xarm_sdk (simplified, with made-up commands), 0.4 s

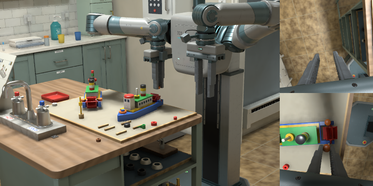R 425 80 119, 0 0 -100, -100 4 0, 20. L 624 501 210, 0 0 -100, -4 -100 0, 40. Base. Camera 1737 1392 611, -65 -71 -27, -73 68 -3
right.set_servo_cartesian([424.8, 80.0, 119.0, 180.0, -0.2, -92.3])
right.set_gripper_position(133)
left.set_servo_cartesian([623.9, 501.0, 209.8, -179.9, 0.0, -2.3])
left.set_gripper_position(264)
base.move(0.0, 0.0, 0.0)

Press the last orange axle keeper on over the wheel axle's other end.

right.set_servo_cartesian([416.8, 90.9, 87.3, 179.8, 0.2, -92.3])
right.set_gripper_position(0)
left.set_servo_cartesian([623.9, 500.1, 210.3, -179.9, 0.0, -2.3])
base.move(-0.1, 0.0, 0.0)
